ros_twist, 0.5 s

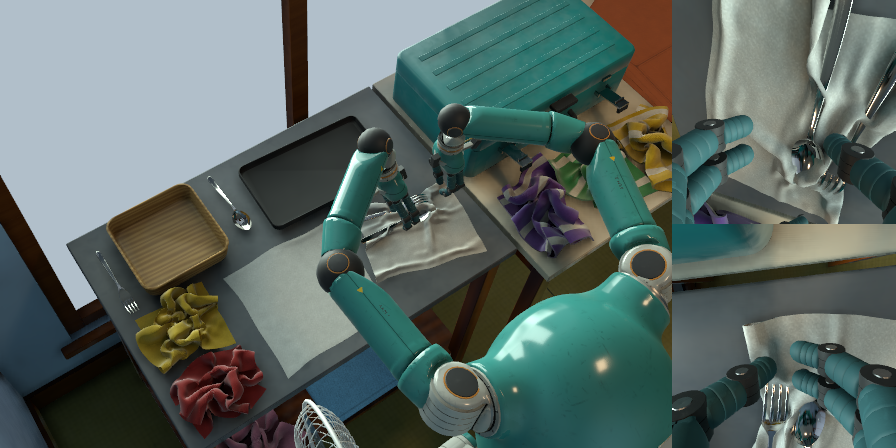R 583 -136 831, -3 -2 -100, -100 2 3, 10, tips 0 -14 145, 12 12 146, -12 13 147. L 553 7 851, -30 -19 -94, 95 -2 -30, 50, tips 0 37 146, 12 -30 147, -12 -29 147. Base. Camera -211 707 2466, 43 -29 -85, -53 -85 2

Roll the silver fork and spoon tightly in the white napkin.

right_twist: {linear: {x: 0.000, y: 0.000, z: 0.000}, angular: {x: 0.00, y: 0.00, z: 0.00}}
right_gripper: {position: 0.010}
right_thumb: {thumb_x: 0.000, thumb_y: 0.000, thumb_z: 0.000}
right_index: {index_x: 0.000, index_y: 0.000, index_z: 0.000}
right_middle: {middle_x: 0.000, middle_y: 0.000, middle_z: 0.000}
left_twist: {linear: {x: -0.010, y: -0.019, z: 0.004}, angular: {x: -0.01, y: 0.02, z: 0.00}}
left_gripper: {position: 0.033}
left_thumb: {thumb_x: 0.000, thumb_y: -0.016, thumb_z: -0.005}
left_index: {index_x: 0.000, index_y: 0.012, index_z: -0.003}
left_middle: {middle_x: 0.000, middle_y: 0.011, middle_z: -0.003}
cmd_vel: {linear: {x: 0.000, y: 0.000}, angular: {z: 0.000}}
